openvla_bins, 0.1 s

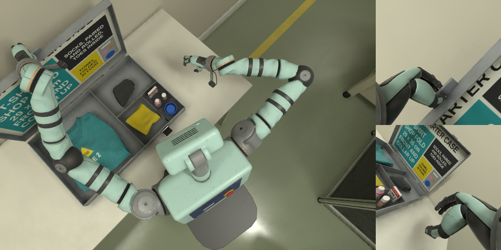R 13 -262 1105, -30 7 95, -82 -53 -22, 39, tips 13 13 104, 18 65 105, 3 65 106. L -516 -225 799, -34 -14 93, 60 73 33, 5, tips 13 -32 103, 17 -49 105, 4 -49 105. Base. Camera 1220, 0 -25 -97

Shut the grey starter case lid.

128 128 128 128 128 128 124 128 128 128 128 128 128 128 128 128 133 133 128 128 128 129 0 128 128 128 128 128 128 128 128 128 128 128 128
